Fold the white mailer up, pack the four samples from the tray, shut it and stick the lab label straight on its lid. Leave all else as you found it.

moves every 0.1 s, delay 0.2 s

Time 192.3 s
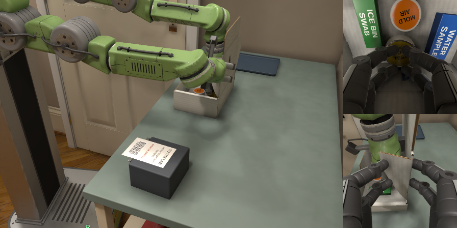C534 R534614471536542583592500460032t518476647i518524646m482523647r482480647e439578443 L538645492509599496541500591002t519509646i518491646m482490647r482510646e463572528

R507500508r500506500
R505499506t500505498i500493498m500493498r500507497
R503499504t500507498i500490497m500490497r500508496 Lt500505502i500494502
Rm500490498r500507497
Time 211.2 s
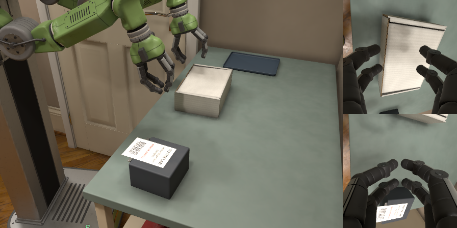C534 R492616450537593495592463487004t518490647i518510646m482510647r482490647e397584459 L519622517532594488593466483061t519538647i518461647m482461647r482538646e429586548

B493505466
B490506454
B488507444
B486509435
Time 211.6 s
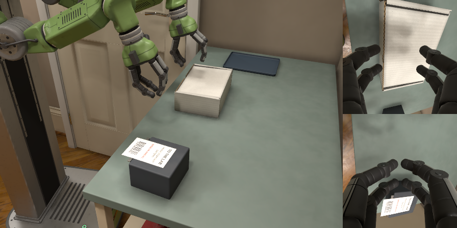C534 R486616444537593492591463481004t518490647i518510646m482510647r482490647e392584459 L517622508531594486591467476061t519538647i518461647m482461647r482538646e429586547

B485510429
B484511423
B484512419
B483512417
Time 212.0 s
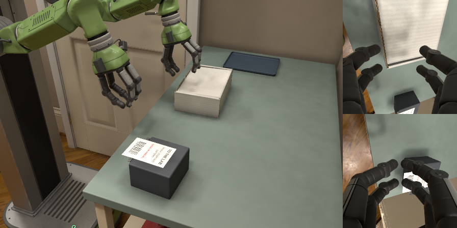C534 R466616429535593485585463464004t518490647i518510646m482510647r482490647e378584462 L509622487528594480585466460061t519538647i518461647m482461647r482538646e430586541

B483512418
B483511419
B484511423
B485510428
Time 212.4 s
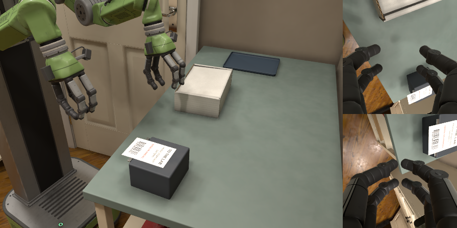C534 R439616416530593478575463445004t518490647i518510646m482510647r482490647e360584469 L494622462522594474573467441061t519538647i518461647m482461647r482538646e430586533

B487509435
B489508444
B491506454
B492504465
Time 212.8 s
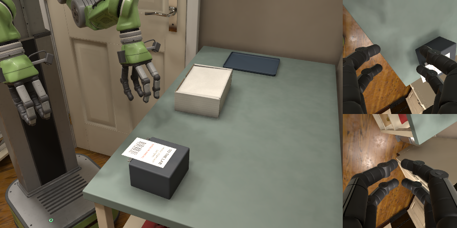C534 R413616411525593472562462431004t518490647i518510646m482510647r482490647e347584478 L476622445517594470560466427061t519538647i518461647m482461647r482538646e428586527

B495503476
B497502488
hold
hold
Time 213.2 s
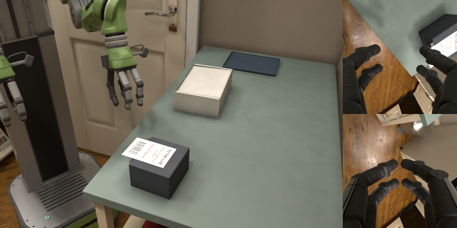C534 R401616410523593470555462426004t518490647i518510646m482510647r482490647e340584484 L467622438514594469553466422061t519538647i518461647m482461647r482538646e427586524

hold
hold
hold
R516501504496495495500t500496500i500504500m500504500r500496500
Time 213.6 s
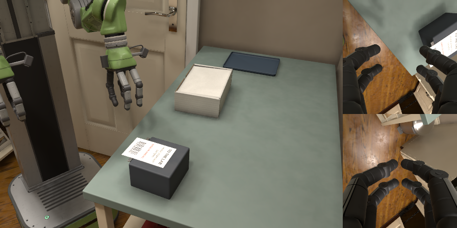C534 R402616410522593470555463426004t518490647i518510646m482510647r482490647e340584484 L467622438514594469553467422061t519538647i518461647m482461647r482538646e426586524

R536504507492490490500t500490500i500510500m500509500r500490500
R555507510489486486500t500488500i500513500m500512500r500487500
R566508511487483483500r500490500
R573508512485481480500
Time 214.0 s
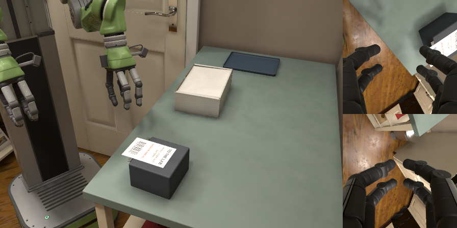C534 R411617411533588466558453434015t518484647i518515646m482515647r482485647e340586485 L467622438514594469553466422061t519538647i518461647m482461647r482538646e426586524

R574510512484481480500
R572516508486482481500
R566525503488485484500
R551531497492491489500
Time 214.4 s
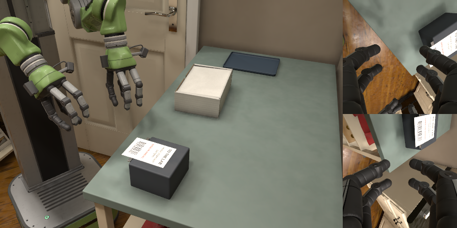C534 R442621414561569462557428461030t518477647i518523647m482522647r482477647e342595484 L467622438514594469553466422061t519538647i518461647m482461647r482538646e426586524

R534532494496496495500
R517521495
R505508499
hold
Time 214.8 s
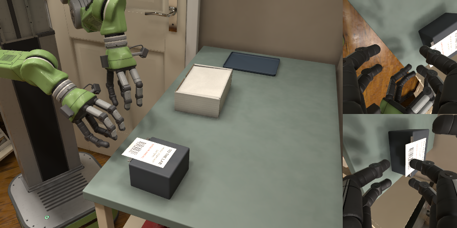C534 R461633412573558463552418474030t518477647i518523647m482523647r482477647e351600479 L467622438514594469553466422061t519538647i518461647m482461647r482538646e426586524

hold
hold
hold
R515503493
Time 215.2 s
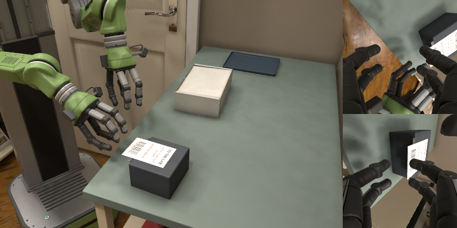C534 R461634412573557463551418475030t518477647i518523647m482523647r482477647e352601479 L467622438514594469553466422061t519538647i518461647m482461647r482538646e426586524

R528505488500499500500
R528504488
R520502492
R511500496
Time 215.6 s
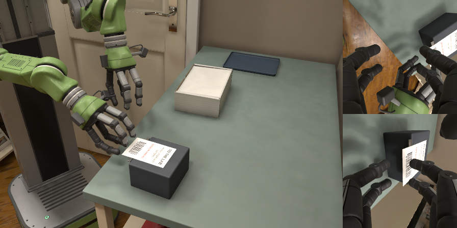C534 R469635409574557464552418475030t518477647i518523647m482523647r482477647e357600475 L467622438514594469553466422061t519538647i518461647m482461647r482538646e426586524

R505498498
hold
hold
hold
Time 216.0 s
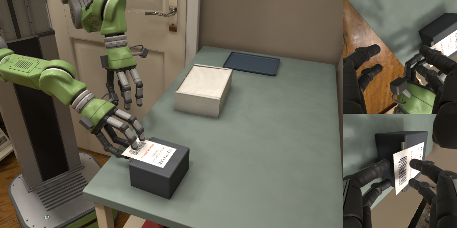C534 R473635407574557464552418475030t518477647i518523647m482523647r482477647e362598472 L467622438514594469553466422061t519538647i518461647m482461647r482538646e426586524

hold
Rt500503500i500497500m500497500r500503500
Rt500506500i500495500m500494500r500505500
Rr500505500
Rt500506500i500495500m500494500r500505500
